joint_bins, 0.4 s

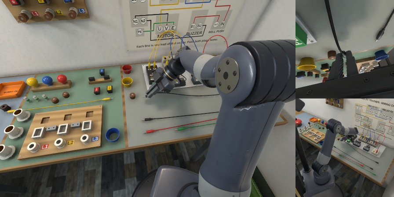R joints -24 34 82 41 79 63, 397 310 59, -40 52 -75, -79 -61 -1, 10. Torso joints 327. Base. Head 20 52. Camera 11 179 545, 58 21 -79, 34 -94 0

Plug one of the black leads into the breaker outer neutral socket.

107 137 83 71 154 126 0 128 128 128 128 128 128
